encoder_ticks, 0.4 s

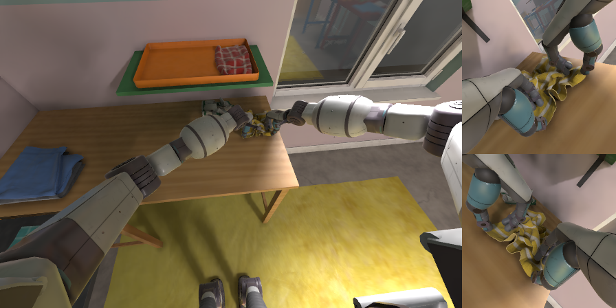R joints 79 49 -103 81 52 -25 40, 771 -298 29, 5 2 -100, 95 31 5, 25, tips 21 35 153, 30 81 154, 6 81 155. L joints 58 9 -68 70 23 -54 41, 770 -155 26, 5 -3 -100, -93 37 -6, 25, tips 21 -35 153, 30 -81 154, 6 -81 154. Torso joints 558. Base. Head -6 54. Camera 114 -7 748, 58 -6 -81, -10 -100 0
2950,2610,875,2972,2636,1769,2506,25,21,35,153,30,81,154,6,81,155,2707,2152,1274,2849,2306,1429,2514,25,21,-35,153,30,-81,154,6,-81,154,558,0,0,2048,1984,2668

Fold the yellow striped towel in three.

2944,2604,876,2961,2635,1775,2505,25,21,35,153,30,81,154,6,81,155,2704,2149,1273,2840,2303,1438,2513,25,21,-35,153,30,-81,155,6,-81,154,558,0,0,2048,1984,2668
